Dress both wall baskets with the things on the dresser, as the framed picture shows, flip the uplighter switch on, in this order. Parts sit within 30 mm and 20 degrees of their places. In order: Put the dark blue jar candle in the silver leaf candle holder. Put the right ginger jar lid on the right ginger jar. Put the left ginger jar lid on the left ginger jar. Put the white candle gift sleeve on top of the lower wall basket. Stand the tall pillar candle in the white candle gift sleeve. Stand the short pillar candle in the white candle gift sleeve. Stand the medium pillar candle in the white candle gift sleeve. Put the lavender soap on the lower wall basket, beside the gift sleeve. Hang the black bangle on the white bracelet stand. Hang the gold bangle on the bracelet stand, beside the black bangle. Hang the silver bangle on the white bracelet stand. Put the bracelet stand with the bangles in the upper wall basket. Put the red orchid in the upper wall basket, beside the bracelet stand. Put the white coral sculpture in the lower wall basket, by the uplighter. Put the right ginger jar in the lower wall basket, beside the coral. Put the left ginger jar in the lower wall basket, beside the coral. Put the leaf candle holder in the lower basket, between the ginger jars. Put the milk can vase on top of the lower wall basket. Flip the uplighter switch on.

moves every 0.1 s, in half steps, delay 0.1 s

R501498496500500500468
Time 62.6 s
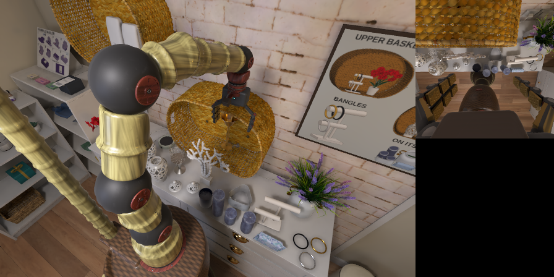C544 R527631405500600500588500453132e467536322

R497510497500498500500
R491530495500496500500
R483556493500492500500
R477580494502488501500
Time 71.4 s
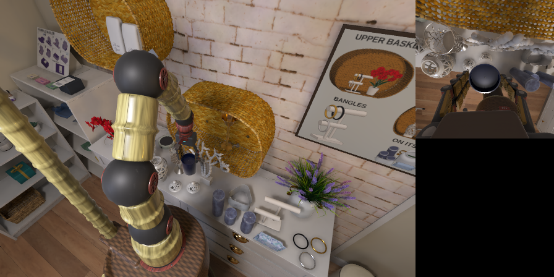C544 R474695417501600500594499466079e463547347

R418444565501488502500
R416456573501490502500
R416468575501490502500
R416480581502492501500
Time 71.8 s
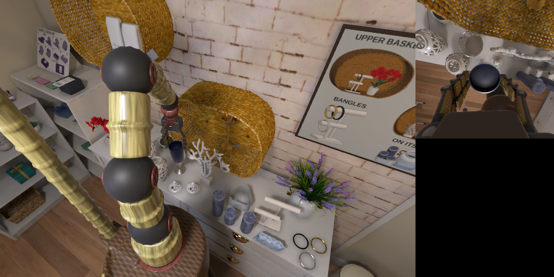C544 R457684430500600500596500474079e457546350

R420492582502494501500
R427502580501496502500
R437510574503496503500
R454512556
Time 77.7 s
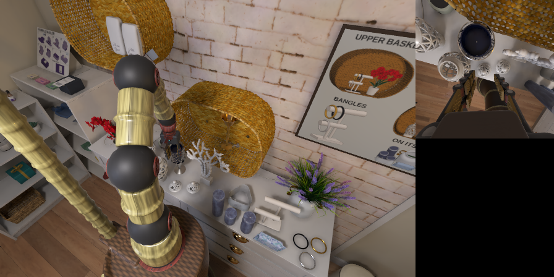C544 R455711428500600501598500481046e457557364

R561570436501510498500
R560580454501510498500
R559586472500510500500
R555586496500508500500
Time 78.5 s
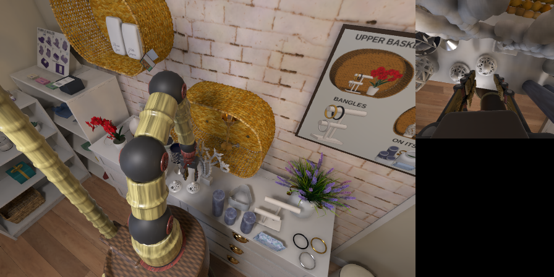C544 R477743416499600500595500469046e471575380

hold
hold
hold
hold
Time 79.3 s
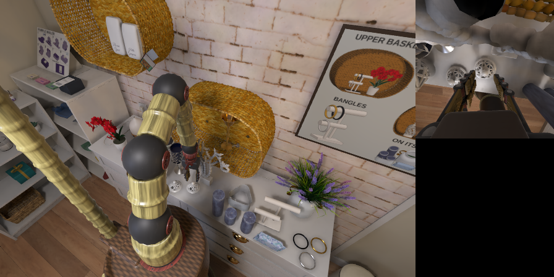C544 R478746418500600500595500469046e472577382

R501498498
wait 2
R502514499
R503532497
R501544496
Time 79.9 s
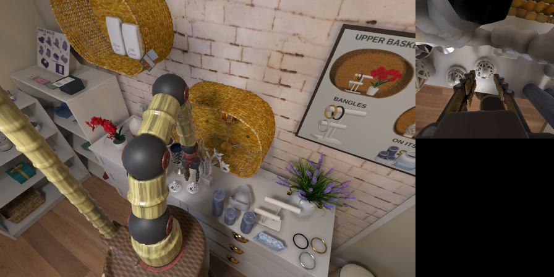C544 R478747418500600500595500469046e472578383

R501542498
R501538498
R499530496
R499514496
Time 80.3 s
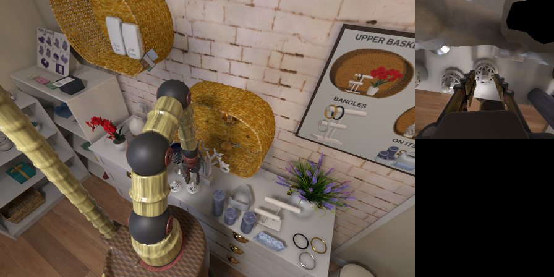C544 R478756418500600500595500469046e473586388

R501502496
hold
hold
hold
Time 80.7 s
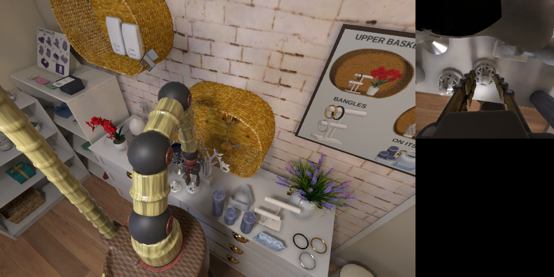C544 R478759418500600500595500469046e473588389

hold
R501496498500500500466
hold
hold
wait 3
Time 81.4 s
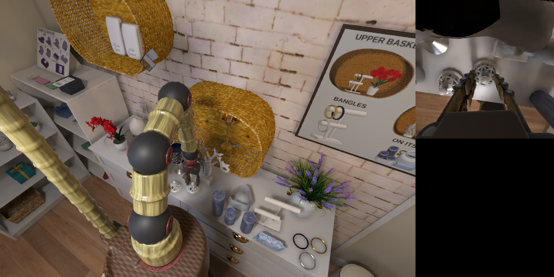C544 R478759418500600500595500469045e473588389

hold
hold
hold
hold
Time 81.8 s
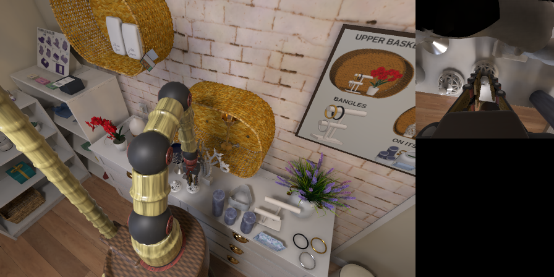C544 R478759418500600500595500469020e473588389

hold
hold
R501498498500500500492
hold
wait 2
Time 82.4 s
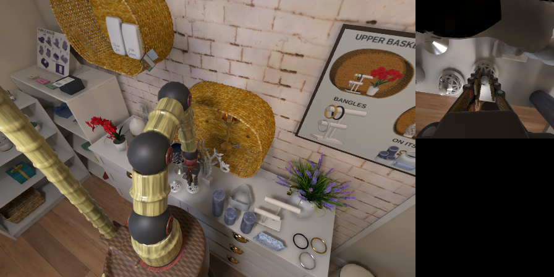C544 R478759418500600500595500469019e473588389

hold
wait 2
R501478498
R499456498
R493432494500498500500
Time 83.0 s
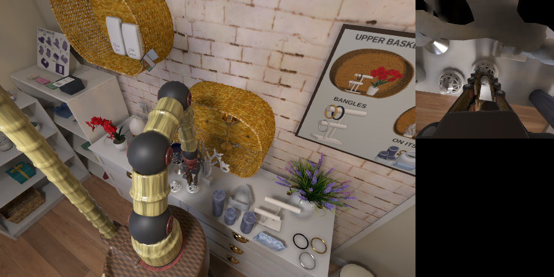C544 R478756418500600500595500469019e473587388

R482422489500496500500
R461420483500490500500
R443422481500486500500
R433422488500488500500
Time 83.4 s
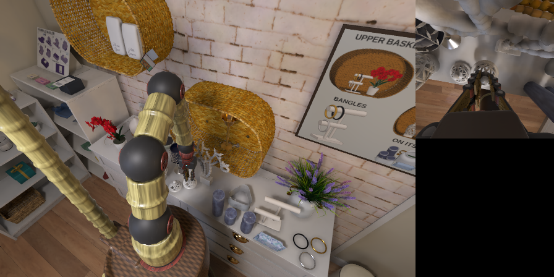C544 R473741416500600500596500474019e469575380

R432420500502492501500
R430422512504498501500
R432422521504502501500
R433422527504502501500
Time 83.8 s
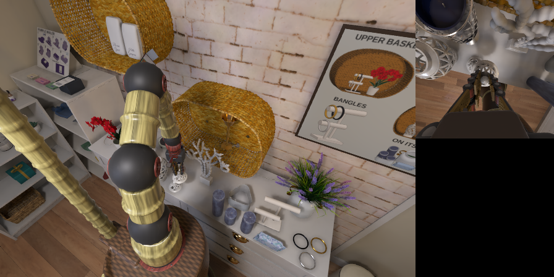C544 R458726417501600503598499478019e459563369

R431422531506504500500
R429426533506506500500
R427432538506508500500
R426448551506508500500
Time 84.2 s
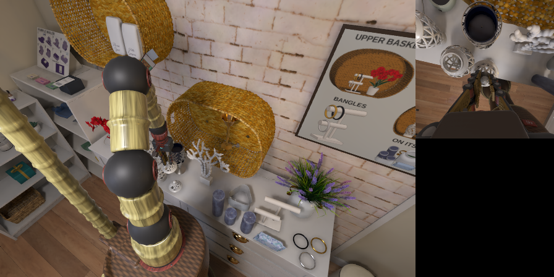C544 R444711423502600507597499475019e451555360

R428466561506506500500
R435490563504504499500
R446504562504504501500
R462510548504504501500
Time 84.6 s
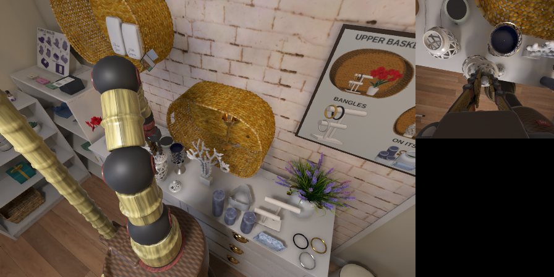C544 R429706436504599509596499471019e445556361

R477508531
R491502512
hold
R503494497502500501500
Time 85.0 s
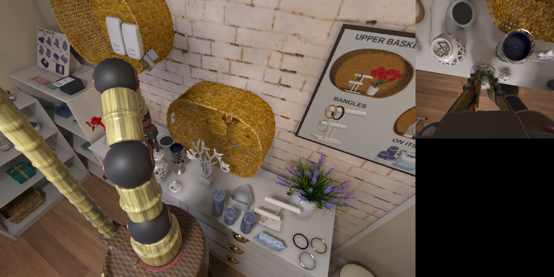C544 R424708442504599511595499469019e441559367

hold
R501498496
R498504493
R495510486
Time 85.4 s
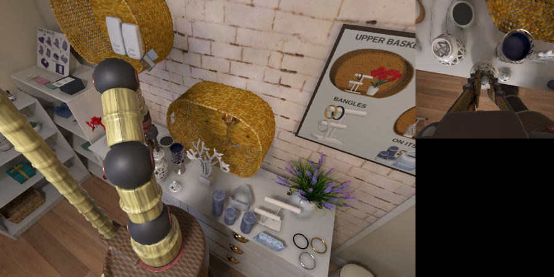C544 R425708442504599511595500469019e441559367

R493514479
R494514478
R495512482
R495510486
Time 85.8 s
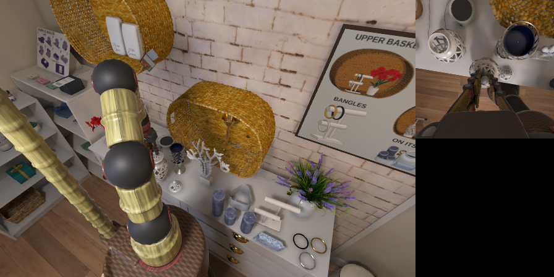C544 R423712439504599511595500469019e440560367

R498508491
R500506494
R500504494
R500502492
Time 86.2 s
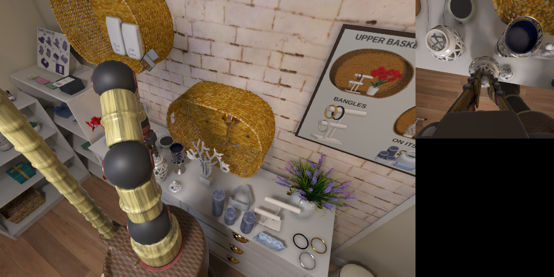C544 R423714438504599511595500469019e440561368

R499502487
R499502487
R502502494493500502500
R503500503486500505500
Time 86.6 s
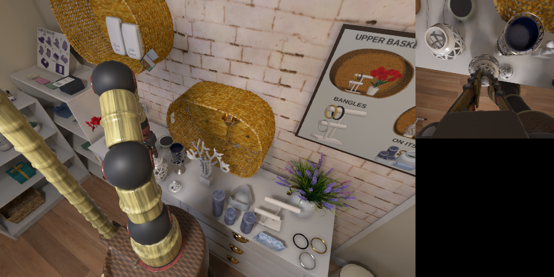C544 R422714436504599511595500469019e439561367

R504500507484500506500
R504500509486500507500
R503498503491500504500
hold
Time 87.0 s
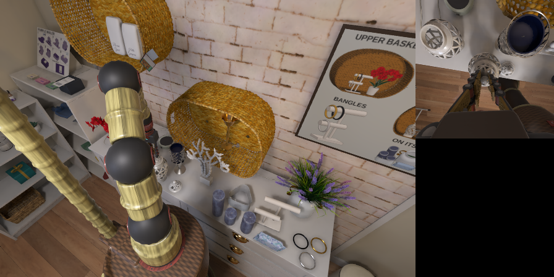C544 R423715438500600500595500469019e441564372

hold
hold
hold
hold
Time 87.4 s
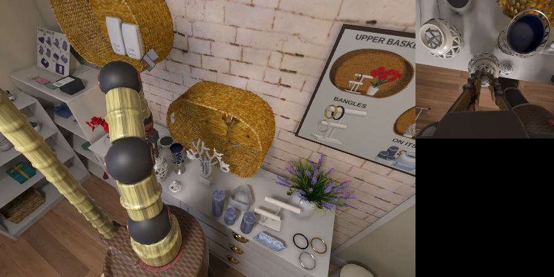C544 R423715438500600500595500469019e441564373

R501496496
hold
hold
R501496496500500500519
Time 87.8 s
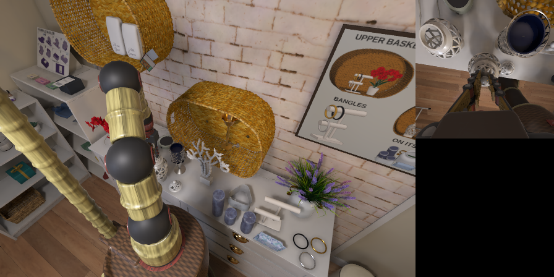C544 R423715438500600500595500469019e441564373

hold
hold
hold
hold
hold
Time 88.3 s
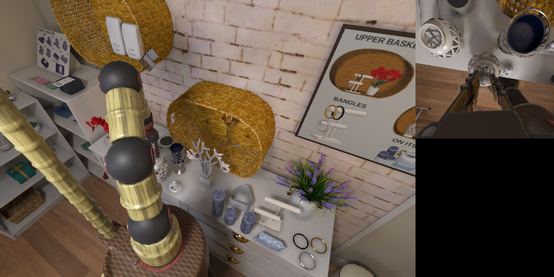C544 R423715438500600500595500469031e441564373

hold
hold
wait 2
R501476496
R501458496500500500508
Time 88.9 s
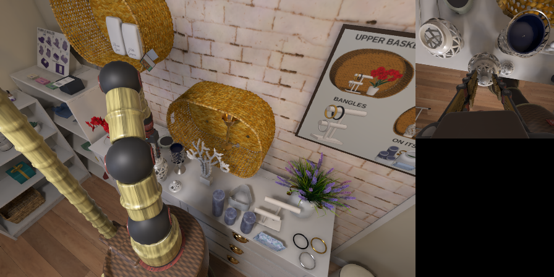C544 R423715438500600500595500469038e441564373

R505450489
R512462478500496500500
R524478463500488500500
R535492447500482500500
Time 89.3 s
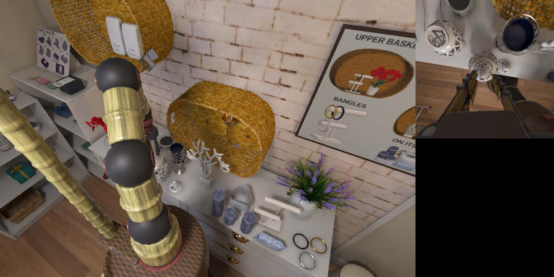C544 R424707436500600500595500470038e442559368

R547504432500478500500
R553510427500474500500e519484476
R553526434500474500500
R548544453501476498500
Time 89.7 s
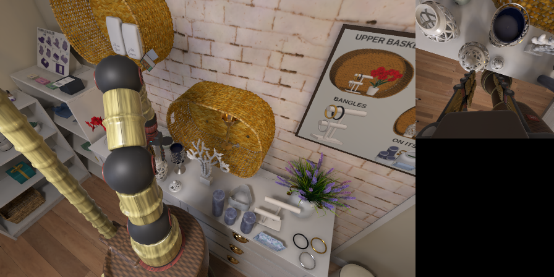C544 R433708424499600500599501485046e447555361

R541570472499476498500
R536584491500476500500
R533594501500478500500
R532594503501480498500
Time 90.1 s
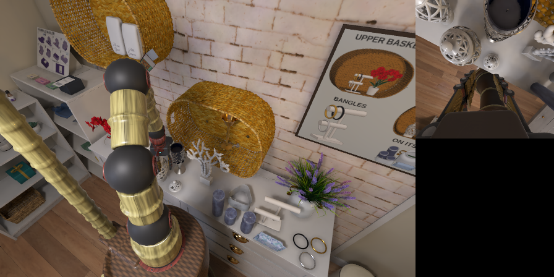C544 R442721418499600500600501503046e450560367

R529586502502482499500
R527576501502484501500
R520556501502486501500
R515538500502490499500
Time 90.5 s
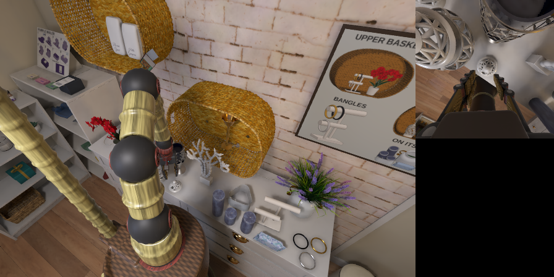C544 R448740419500600499599500516046e452573380

R506516502
hold
hold
hold
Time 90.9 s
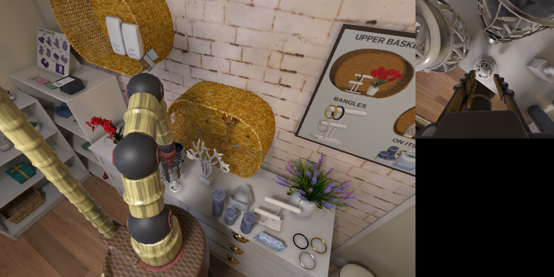C544 R449746419500600500598500521046e452577383

R501514498
R500534500
R501544498
R500542500
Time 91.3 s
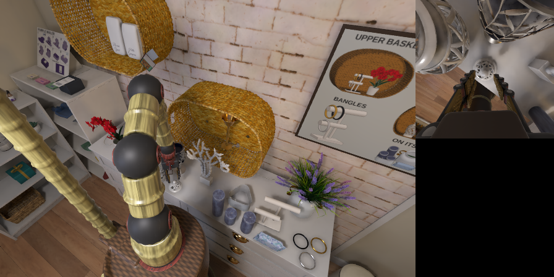C544 R449750419500600500598500520046e452580385

R501536498
R501528498
R501514496
hold
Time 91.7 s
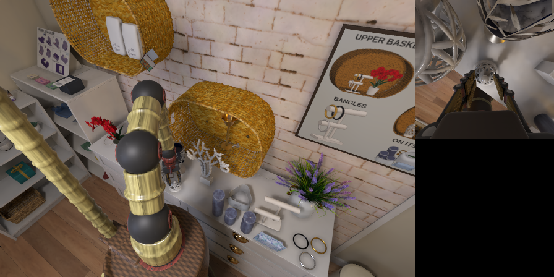C544 R449758420500600500598500520046e452587390

hold
R501496496500500500466
hold
hold
hold
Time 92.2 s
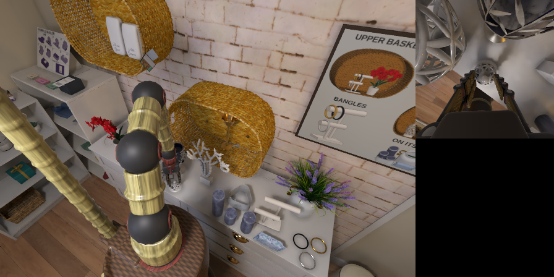C544 R449759420500600500598500520046e452588390

hold
hold
hold
hold
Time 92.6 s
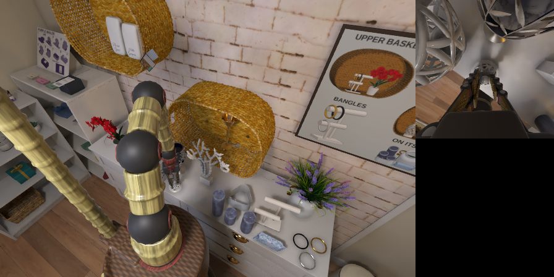C544 R449759420500600500598500520022e452588390

hold
hold
hold
hold
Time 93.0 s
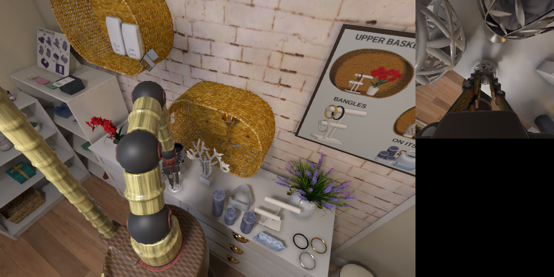C544 R449759420500600500598500520019e452588390

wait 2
R501494498
R501484498
R501470498e501478511
R501456498e500462515
R500446500e500452508
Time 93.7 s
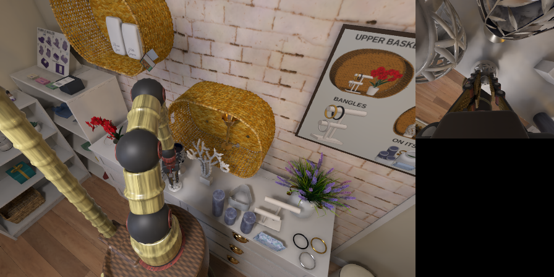C544 R449755419500600500598500520019e452585390

R501442498e500452500
R501442496e500452500
R501448496e501456504
R501454496e500462506
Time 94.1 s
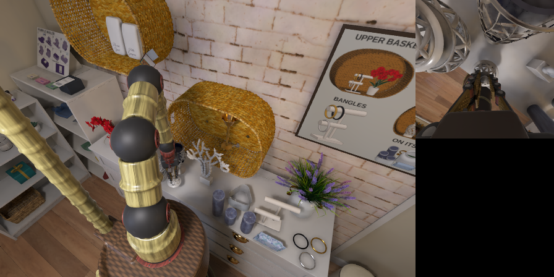C544 R449744420500600500598500520019e452574390

R501454498e501462504
R501452498e501462504
R501454498e501462504
R501456496e501464504
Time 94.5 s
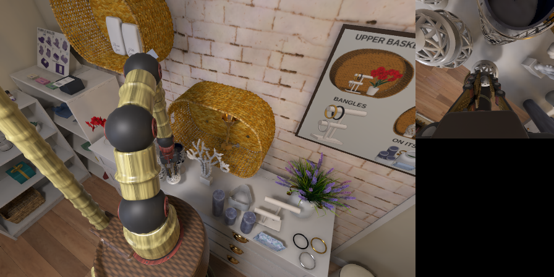C544 R449735420500600500598500520019e452565390

R501458496e501466504
R501458496e501466504
R501460498e500468506
R501460498e500468506
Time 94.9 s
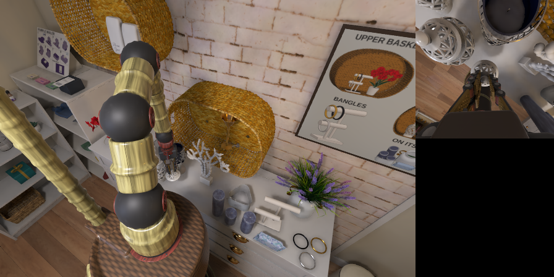C544 R449727420500600500598500520019e452557390

R501462498e500470506
R501468496e500476508
Re499490510
hold
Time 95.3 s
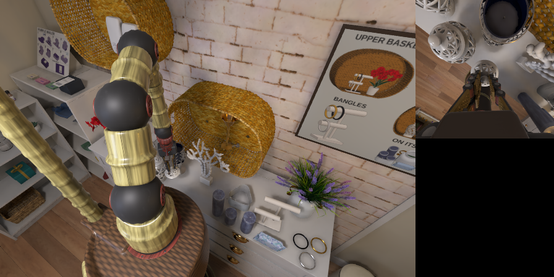C544 R449720420500600500598500520019e452550391

hold
hold
hold
R495476503
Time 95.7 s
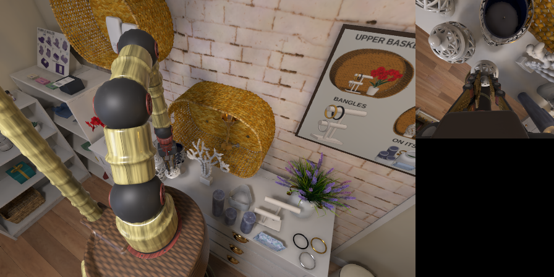C544 R449721420500600500598500520019e452550391

R491456510500498500500
R487432519
R483420524
R481412538
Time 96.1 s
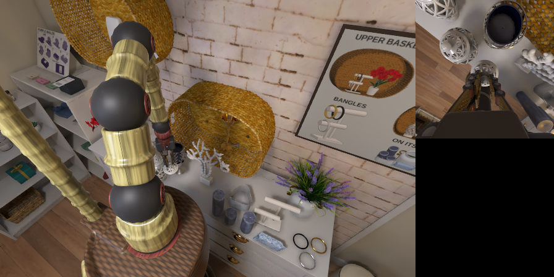C544 R447711423500600501598500521019e451544388

R481414547
R485424556
R489440557
R493460548
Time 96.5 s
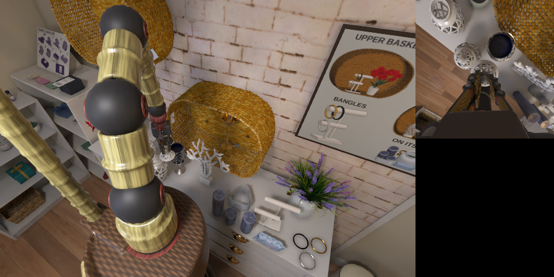C544 R443695433500600500598500521019e449534382

R497474532499502502500
R500484516
hold
hold
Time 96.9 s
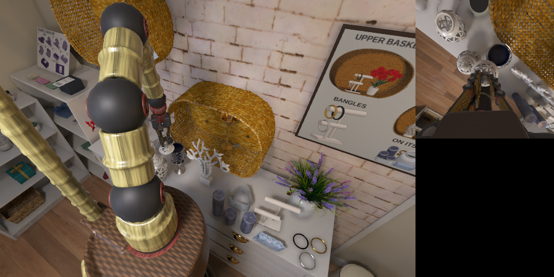C544 R443691440500600499598501520019e450533382

hold
hold
B500502500
B498507500
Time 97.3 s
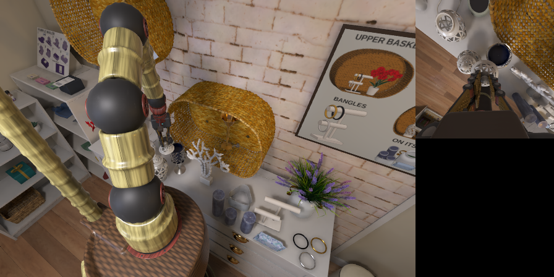C544 R442691440500600500598500520019e450533382

B496515500
B494523500
R495496497501500498500 B492531500
B490537500
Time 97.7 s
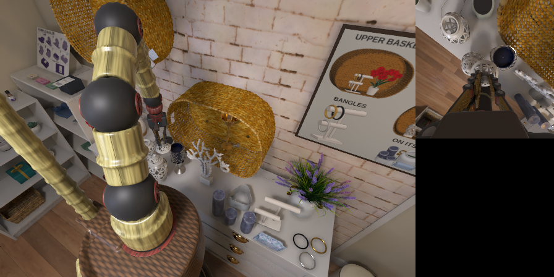C544 R436691441499600500598501520019e444533384

B489542500
B489545500
B489546500
R505494497 B488546500
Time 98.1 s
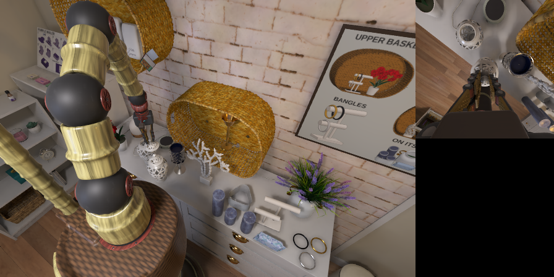C544 R417691446500600500598500520019e427533387

B488545500
B489542500
B491537500
B492531500
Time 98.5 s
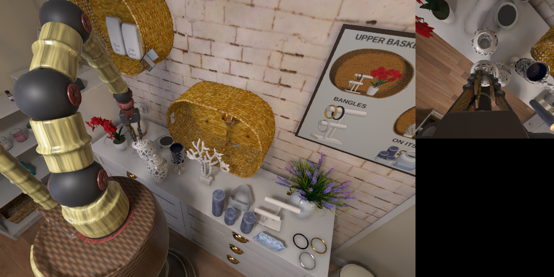C544 R400691450500600500598500520019e409533392

B494524500
B496516500
B498508500
hold
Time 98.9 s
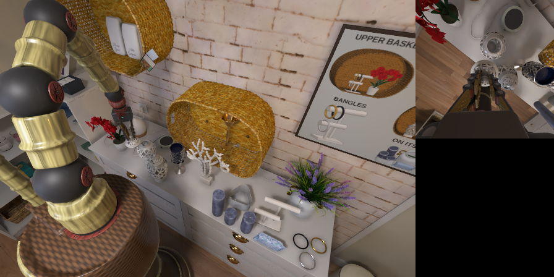C544 R391691452500600500598500520019e399533394

hold
hold
hold
hold
